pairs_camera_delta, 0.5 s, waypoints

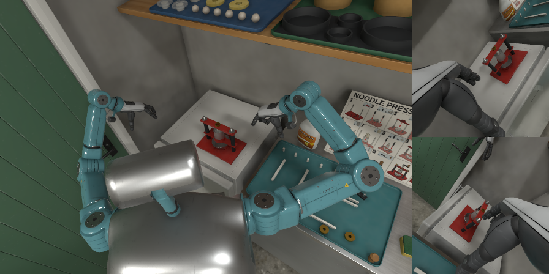R 229 -30 877, 15 63 76, -79 -39 48, 71, tips 15 -12 123, 15 105 124, 6 44 74. L -283 -67 1058, 16 64 76, -83 50 -25, 96, tips 15 12 123, 21 -106 124, 4 -106 125. Base. Camera 986, -15 -64 -76

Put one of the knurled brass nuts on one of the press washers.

R: position x=+0 y=+0 z=+0 grip=+19 thumb thumb_x=+0 thumb_y=+0 thumb_z=+0 index index_x=+8 index_y=+1 index_z=+1 middle middle_x=-1 middle_y=+47 middle_z=+51 | L: position x=+0 y=+0 z=+0 | base forward=+0 left=+0 turn_left=+0.0
